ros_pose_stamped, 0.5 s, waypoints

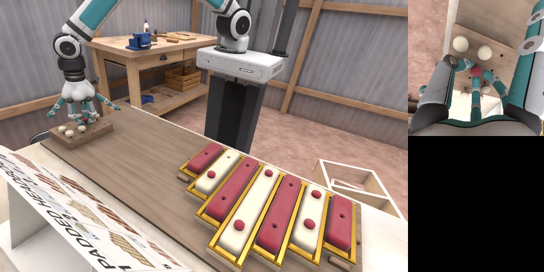R 606 -283 75, 0 0 -100, 54 84 0, 29, tips 0 -22 146, 113 -36 129, 13 18 146, -13 18 146, -111 -36 131. Base. Camera 961 424 474, -73 -41 -54, -54 84 9
pose: {position: {x: 0.6059, y: -0.2826, z: 0.0748}, orientation: {x: -0.284, y: -0.959, z: 0.000, w: 0.001}}
gripper: {position: 0.0288}
thumb: {thumb_x: 0.0000, thumb_y: -0.0222, thumb_z: 0.1463}
index: {index_x: 0.1127, index_y: -0.0364, index_z: 0.1294}
middle: {middle_x: 0.0135, middle_y: 0.0183, middle_z: 0.1464}
ring: {ring_x: -0.0131, ring_y: 0.0181, ring_z: 0.1465}
little: {little_x: -0.1113, little_y: -0.0362, little_z: 0.1307}
base: {forward: 0.0000, left: 0.0000, turn_left: 0.000}

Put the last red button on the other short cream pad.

pose: {position: {x: 0.6061, y: -0.2827, z: 0.0749}, orientation: {x: -0.284, y: -0.959, z: 0.000, w: 0.000}}
gripper: {position: 0.0071}
thumb: {thumb_x: 0.0000, thumb_y: -0.0153, thumb_z: 0.1444}
index: {index_x: 0.1121, index_y: -0.0362, index_z: 0.1296}
middle: {middle_x: 0.0097, middle_y: 0.0129, middle_z: 0.1447}
ring: {ring_x: -0.0092, ring_y: 0.0126, ring_z: 0.1447}
little: {little_x: -0.1113, little_y: -0.0362, little_z: 0.1297}
base: {forward: -0.0001, left: 0.0000, turn_left: 0.000}
